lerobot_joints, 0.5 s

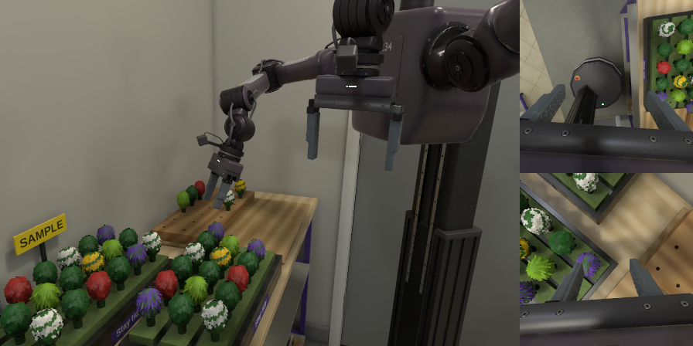R joints 72 55 -92 113 -60 -31 126, 485 -176 198, 38 9 -92, 23 -97 0, 62. L joints 158 62 -135 137 -83 31 -159, 332 260 416, 0 0 -100, 72 -70 0, 110. Torso joints 834. Base. Camera 616 760 546, -26 -93 -28, -96 26 2
{"right_j1.pos": 72.4, "right_j2.pos": 54.8, "right_j3.pos": -91.6, "right_j4.pos": 113.5, "right_j5.pos": -60.3, "right_j6.pos": -30.6, "right_j7.pos": 126.2, "right_grip.pos": 57, "left_j1.pos": 157.6, "left_j2.pos": 62.3, "left_j3.pos": -134.8, "left_j4.pos": 137.2, "left_j5.pos": -83.0, "left_j6.pos": 31.2, "left_j7.pos": -159.0, "left_grip.pos": 100, "t1.pos": 833.9, "forward.pos": 0.0, "left.pos": 0.0, "turn_left.pos": 0.0}

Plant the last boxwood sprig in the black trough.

{"right_j1.pos": 71.6, "right_j2.pos": 71.6, "right_j3.pos": -92.4, "right_j4.pos": 110.0, "right_j5.pos": -50.9, "right_j6.pos": -20.0, "right_j7.pos": 106.5, "right_grip.pos": 57, "left_j1.pos": 157.5, "left_j2.pos": 62.3, "left_j3.pos": -134.9, "left_j4.pos": 137.1, "left_j5.pos": -82.9, "left_j6.pos": 31.1, "left_j7.pos": -159.0, "left_grip.pos": 100, "t1.pos": 834.2, "forward.pos": -0.1, "left.pos": -0.1, "turn_left.pos": 0.0}
